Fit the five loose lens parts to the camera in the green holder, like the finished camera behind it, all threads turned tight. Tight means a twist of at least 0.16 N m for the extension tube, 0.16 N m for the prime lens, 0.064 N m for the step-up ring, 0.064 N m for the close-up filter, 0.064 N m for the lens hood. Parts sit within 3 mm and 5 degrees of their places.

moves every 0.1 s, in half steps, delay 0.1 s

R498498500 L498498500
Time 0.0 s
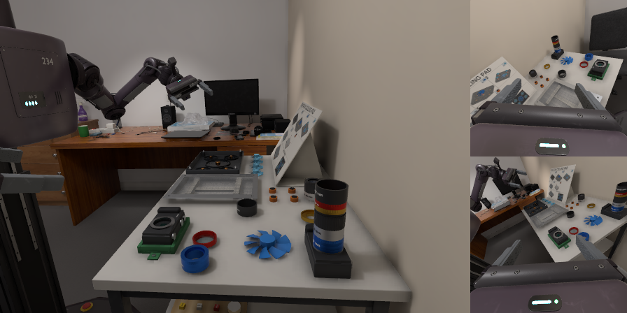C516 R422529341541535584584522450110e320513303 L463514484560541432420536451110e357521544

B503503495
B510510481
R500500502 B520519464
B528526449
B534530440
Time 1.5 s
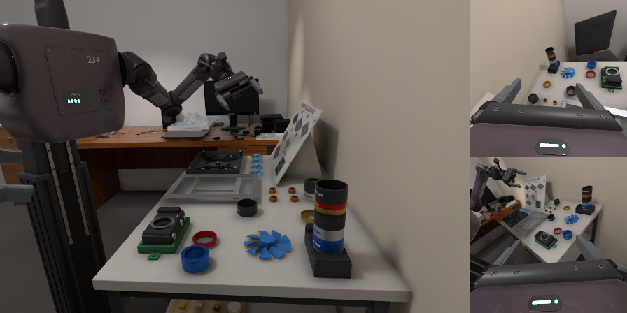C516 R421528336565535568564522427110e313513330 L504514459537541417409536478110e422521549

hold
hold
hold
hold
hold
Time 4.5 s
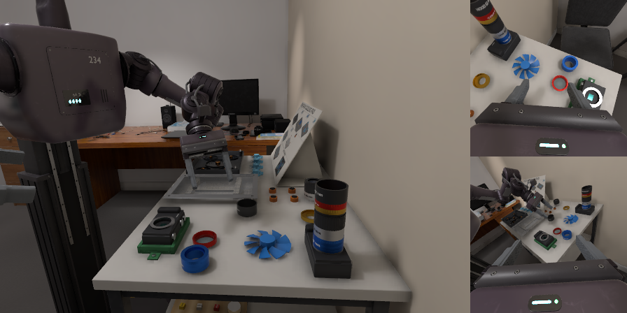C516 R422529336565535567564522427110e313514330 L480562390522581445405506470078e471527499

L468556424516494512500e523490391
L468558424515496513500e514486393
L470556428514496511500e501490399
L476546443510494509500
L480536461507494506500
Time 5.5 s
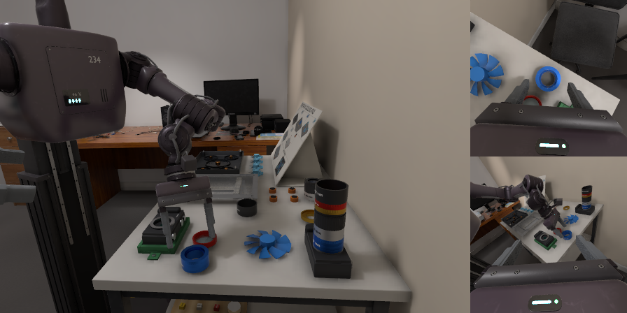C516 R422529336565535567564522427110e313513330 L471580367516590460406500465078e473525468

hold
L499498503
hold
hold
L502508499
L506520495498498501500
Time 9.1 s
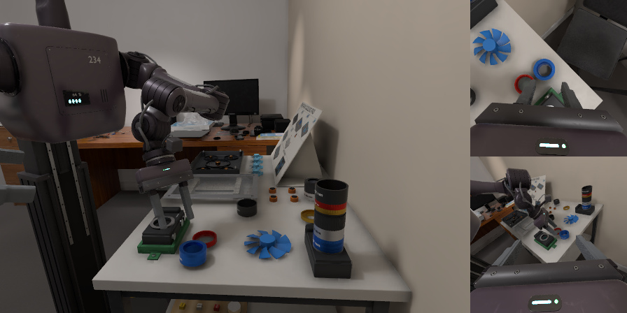C516 R422529336565535568564522427110e313514330 L459570378528590467423500436051e479507462

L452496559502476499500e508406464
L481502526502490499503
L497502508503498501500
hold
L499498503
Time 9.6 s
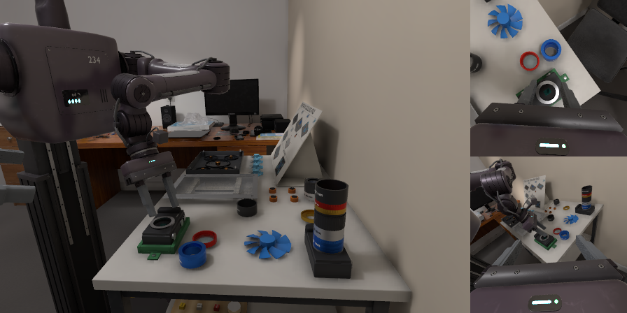C516 R422529336565535568564522427110e313514330 L454570385531590471430501428051e480496458

hold
L500500500500502500527
L513506490500510500500e504490509
L530512478501518502500e508482518
L544514467499528503500e509486529
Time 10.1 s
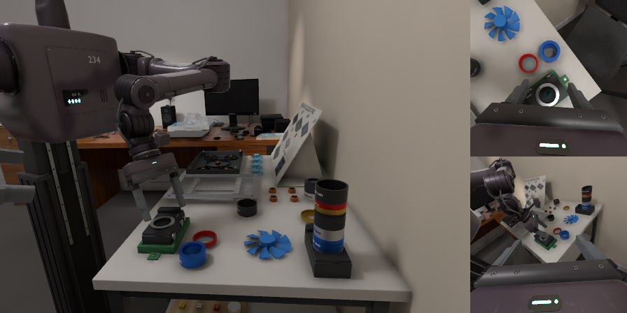C516 R422529336565535568564522427110e313514330 L457572382529591469425501434078e481493460

L550518460496534502500e509504535
L550520460496536502500e506522532
L544522465496534502500e505520526
L531522475498528501500
L519522485499520498500
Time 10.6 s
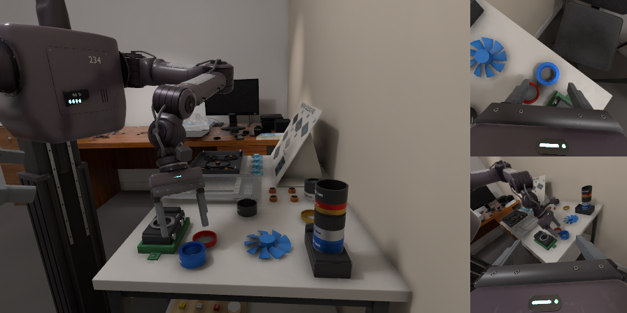C516 R422529336565535567564522427110e313514330 L469578372517591461409499459078e483496467

L508512494499510498500
L501504502
hold
hold
hold
hold
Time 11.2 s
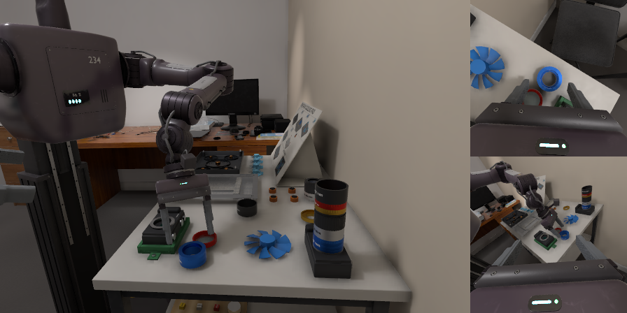C516 R422529336565535568564522427110e313514330 L470580371515590460407500463078e483497467

L498508496500502500500
L500520491
L503530488
L505532487497500499500
L504526489
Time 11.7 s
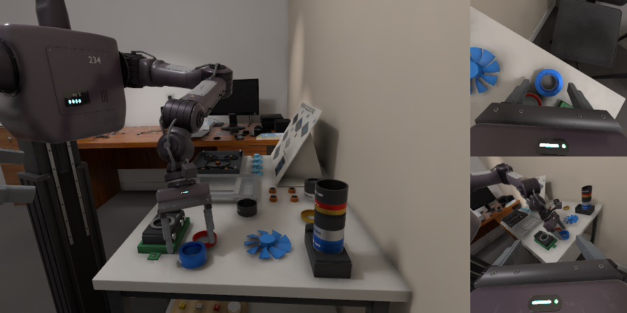C516 R422529335565535568564522427110e313514330 L471586368515590460407500464078e482500464

L502518495
L499508498
hold
hold
L499498503500500500473
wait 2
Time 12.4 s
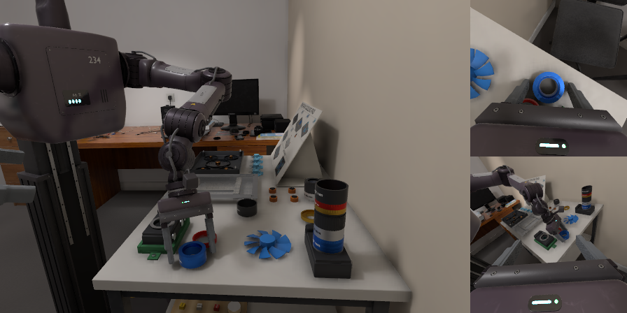C516 R422529336565535568564522427110e313514330 L471589367515590460407500464078e481501463

hold
hold
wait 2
L501498502500500500493
L501498502500500500504
hold
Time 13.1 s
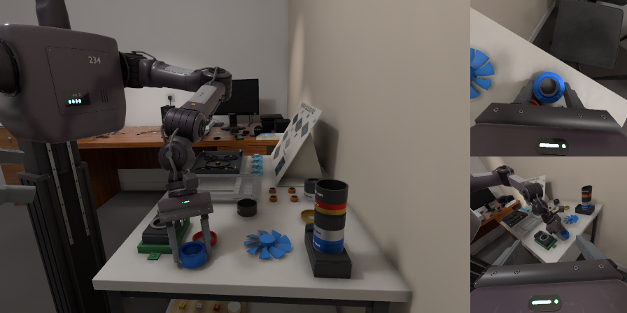C516 R422529336565535568564522427110e313514330 L471589367515590460407500464057e481501463

hold
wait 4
L494470507500490500500
L488442512501480502500
L475428527503472501500
L458428543502468499500
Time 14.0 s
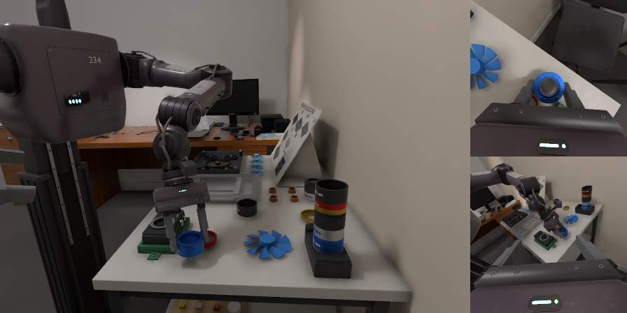C516 R422529336565535568564522427110e313514330 L469579369520591463412499452057e482498463

L444442556503466497500e499462478
L435462566503466497500e494438463
L433484570501466497500e488432453
L435500571499466498500e479434448
L452510554498470501500e475448450
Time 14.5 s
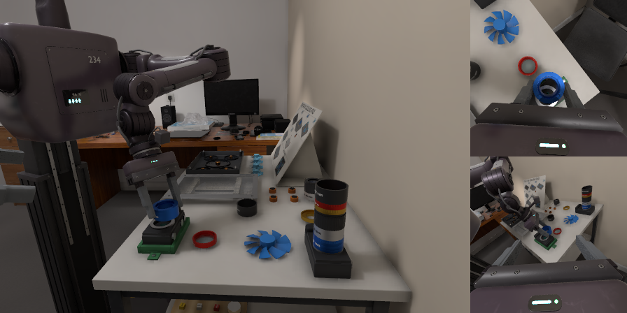C516 R422529336565535568564522427110e313514330 L452570386532590471432501427057e479483454

L472516535499478503500e483474466
L486512517e489488481
L497504508e498498495
Le500502500
hold
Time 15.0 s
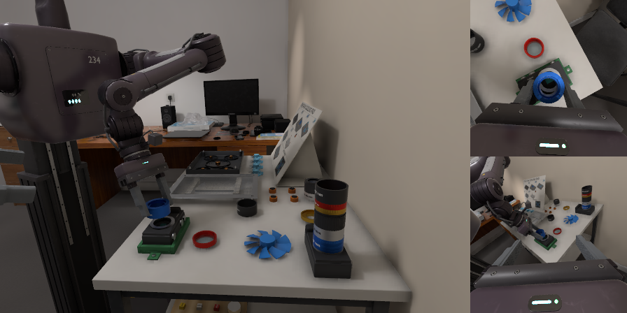C516 R422529336565535568564522427110e313514330 L448572390534590474439500421057e477479450

hold
hold
hold
L504502498e499496498
L507504492e494488492
L511506491e495488494
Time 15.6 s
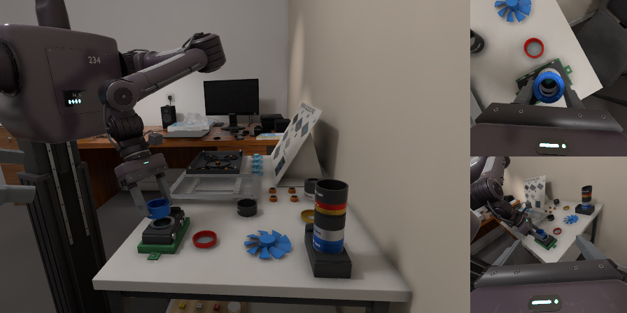C516 R422528336565535568564522427110e313514330 L449573390534590474439500421057e476478449

L509508491e495490494
L507510497
L502510499
L499510503
L499508503
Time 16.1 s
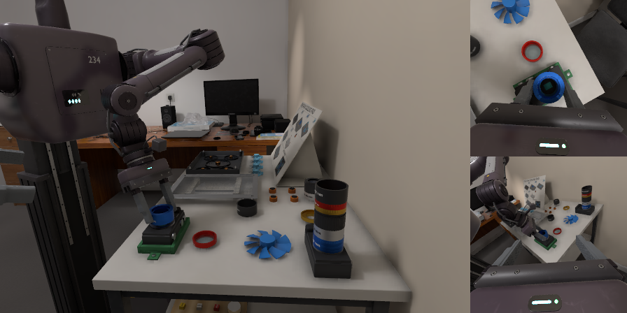C516 R422529336565535568564522427110e313514330 L451576388534590474439500421057e476477448

L499506503
L499504503
hold
hold
L499502503500508500500
L499502503500520500500
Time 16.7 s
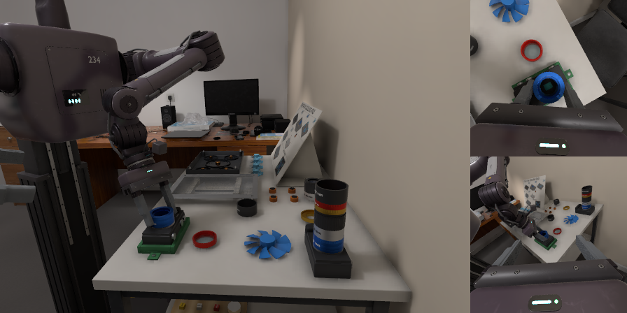C516 R422529336565535568564522427110e313514330 L451577388534590473438500421057e476478449

L496502502500530500500
L496502502500536500500
L499502503500538500500
L499502503500538500500
L497502503500538500500e511490534
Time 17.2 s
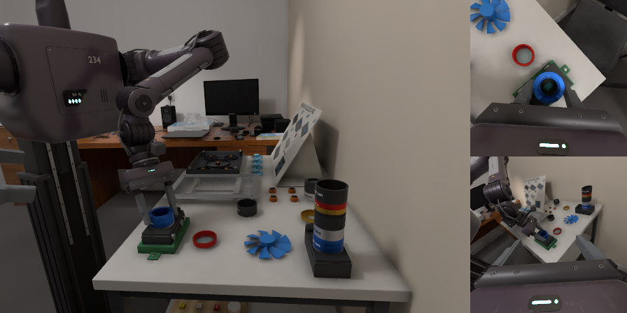C516 R422529336565535568564522427110e313514330 L450577387524590464418500443057e480476458

L497502503500538500500
L497500503500538500500
L497500503500538500500
L497500503500540500500
L497500503500538500500
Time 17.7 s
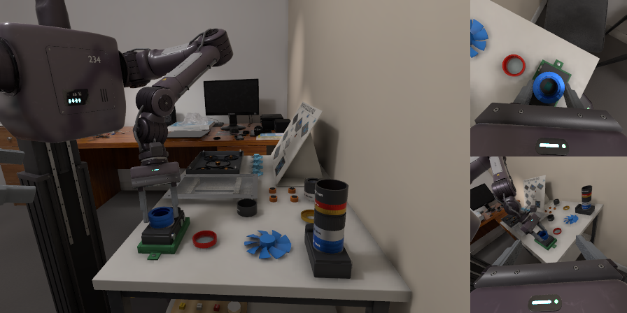C516 R422529336565535568564522427110e313513330 L450577387510590458403500476057e482473467

L497500503500538500500e502490519
L497500503500538500500
L497498503500538500500
L497498503500538500500
L497498503500538500500
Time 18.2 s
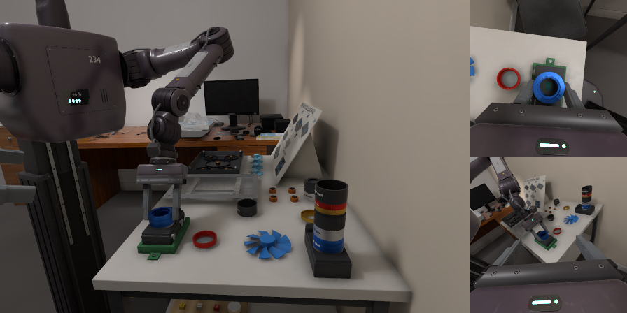C516 R422529335565535568564522427110e313513330 L450577387495590457401500513057e483471472

L497498503500538500500
L496498502498540501500
L496498502498538501500
L496498502500534500500
L496498502500526500500e494488487
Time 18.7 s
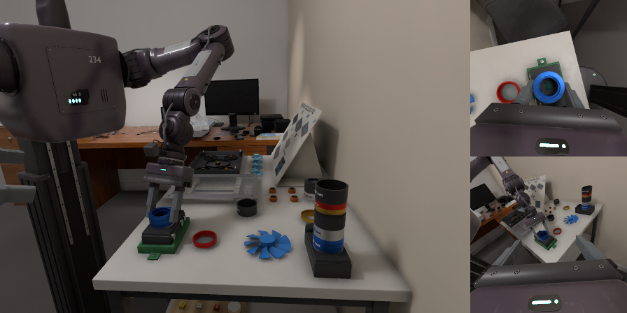C516 R422529336565535568564522427110e313513330 L450577388481590461411500545058e482469472

L497498503500516500500
hold
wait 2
L497498503501502502520
hold
hold
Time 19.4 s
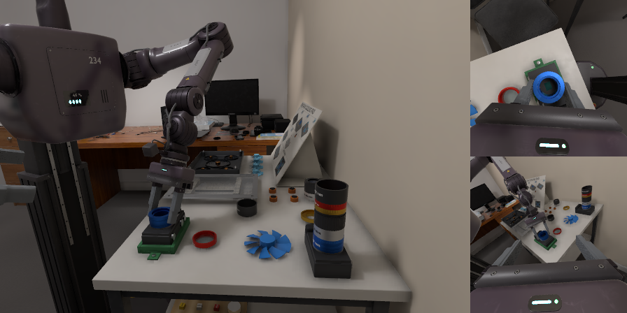C516 R422529336565535568564522427110e313514330 L450577388477590464415500553057e482468471

hold
hold
hold
L503486503502492499500
L507464506505478498500
